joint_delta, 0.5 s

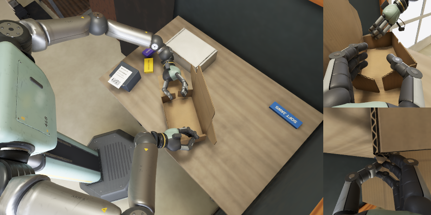R joints 91 35 -129 117 -28 -68 60, 592 -162 91, 82 -4 -57, 5 100 0, 0, tips 0 1 140, 23 17 146, 0 16 146, -23 -2 142. L joints 54 35 -81 59 -28 63 110, 585 62 96, -4 -100 -7, -97 6 -25, 41, tips 0 30 145, 23 -28 147, 0 -29 147, -23 -28 146. Torso joints 779. Base. Camera 496 -374 967, 0 41 -91, 96 -25 -11

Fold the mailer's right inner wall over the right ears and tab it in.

R502501500500501503499501t500501501i500497500m500497500r500497499 L493493498485501508502503t500502501i500500500m500500500r500501500 T499 B500500500
